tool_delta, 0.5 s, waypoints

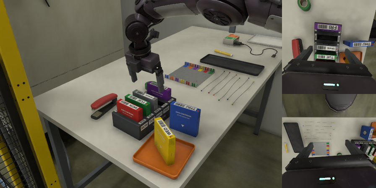R 347 242 889, 0 100 0, -57 0 -82, 110. L 8 392 738, 14 98 17, 76 1 -65, 110. Camera 550, -2 51 86, 100 4 0

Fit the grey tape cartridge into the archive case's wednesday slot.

R500501500500500500500 L504520469500500500500
